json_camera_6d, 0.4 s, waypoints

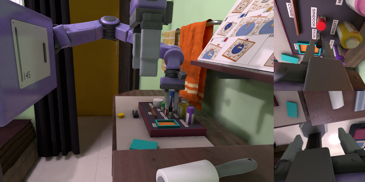R 12 -49 335, -4 97 25, 14 25 -96, 94. L 144 65 729, -3 100 8, 100 3 4, 25. Base. Camera 333, 4 -97 -25
{"right": {"position": [0.012, -0.049, 0.335], "rotation": [0.990, 0.003, 0.143, 0.137, 0.252, -0.958], "gripper": 0.094}, "left": {"position": [0.144, 0.065, 0.729], "rotation": [-0.035, -0.079, 0.996, 0.999, 0.032, 0.038], "gripper": 0.025}, "base": [0.000, 0.000, 0.000]}

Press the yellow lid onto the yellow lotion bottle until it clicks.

{"right": {"position": [0.012, -0.049, 0.334], "rotation": [0.990, 0.004, 0.143, 0.137, 0.252, -0.958], "gripper": 0.094}, "left": {"position": [0.143, 0.055, 0.727], "rotation": [-0.035, -0.080, 0.996, 0.999, 0.032, 0.038], "gripper": 0.030}, "base": [0.000, 0.000, -0.001]}
